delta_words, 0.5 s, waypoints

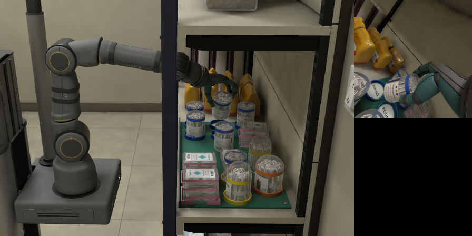R 137 512 1315, 29 93 22, 85 -36 40, 51, tips 13 8 105, 17 70 106, 3 72 105. Base. Camera 631, 0 40 92, 100 0 0

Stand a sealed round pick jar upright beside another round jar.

R right 2 down 32 away 52 tipnear 20 ccw 10 tipright 5 close 15t500514499i500492500m500494499 B500500500
